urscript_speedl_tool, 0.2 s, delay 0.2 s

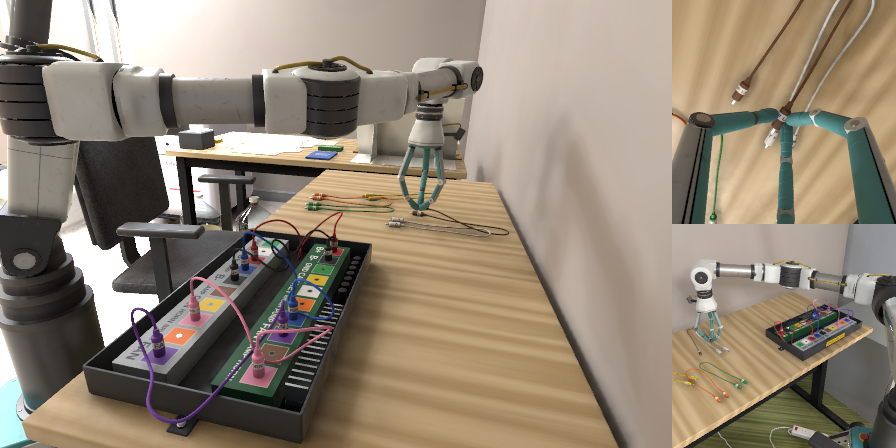R 208 297 909, 0 100 0, -31 0 -95, 7, tips 0 -14 199, 5 6 197, -5 6 197. Base. Camera 346, 1 36 93, 100 -2 0

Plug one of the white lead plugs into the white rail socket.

speedl(in_tool([0.000, 0.007, 0.064, 0.01, -0.01, -0.04]), a=5)
rq_move(255)
set_thumb([0.000, 0.000, 0.000])
set_index([0.000, 0.000, 0.000])
set_middle([0.000, 0.000, 0.000])
set_base([0.000, 0.000, 0.00])
